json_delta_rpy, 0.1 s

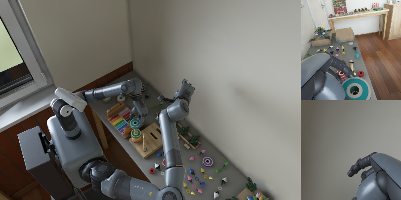R 589 -8 516, 21 57 -79, 83 32 45, 48, tips 17 2 124, 27 90 125, 6 44 75, -13 41 66. L 387 107 226, -45 -17 -88, -35 94 0, 36, tips 17 -10 123, 26 -79 125, 6 -45 63, -14 -43 56. Camera 68 -662 1479, 30 55 -78, 88 -48 -1

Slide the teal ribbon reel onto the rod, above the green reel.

{"left": {"position": {"x": -0.3, "y": 0.2, "z": -10.4}, "grip": 0.21}}
